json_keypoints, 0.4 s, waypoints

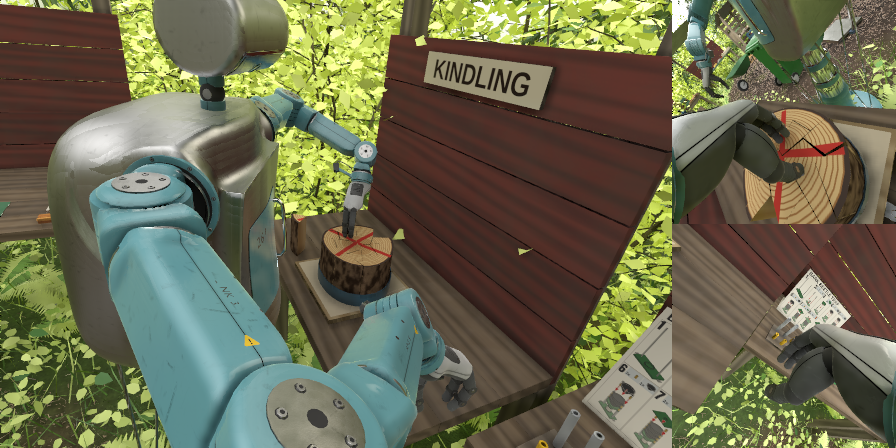R 436 -189 977, 0 -2 -100, 95 32 0, 39, tips 15 20 125, 21 74 126, 4 73 125. L 292 374 977, -1 1 -100, 12 99 1, 46, tips 15 -16 124, 21 -77 126, 4 -77 126. Base. Camera 252 -592 1487, 0 89 -46, 100 4 8
{"right": {"points": [435.5, -186.2, 1097.1, 408.4, -198.6, 977.3, 463.8, -179.6, 977.1], "thumb": [15.3, 19.9, 124.5], "index": [21.2, 73.6, 125.7], "middle": [4.4, 73.2, 125.1]}, "left": {"points": [293.0, 373.0, 1097.5, 296.3, 407.1, 977.8, 288.1, 341.1, 977.2], "thumb": [15.0, -15.9, 124.3], "index": [21.0, -77.4, 125.6], "middle": [4.0, -77.4, 125.7]}, "base": [0.0, 0.0, 0.000]}

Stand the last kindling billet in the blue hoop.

{"right": {"points": [435.5, -186.2, 1097.2, 408.2, -198.6, 977.3, 464.0, -179.6, 977.1], "thumb": [15.7, 20.3, 124.6], "index": [21.2, 74.0, 125.6], "middle": [4.4, 73.3, 125.1]}, "left": {"points": [257.1, 404.7, 1097.0, 240.0, 451.7, 977.5, 271.4, 359.2, 976.6], "thumb": [14.9, -0.2, 124.3], "index": [21.0, -93.1, 125.6], "middle": [4.0, -93.2, 125.7]}, "base": [0.0, 0.1, 0.000]}
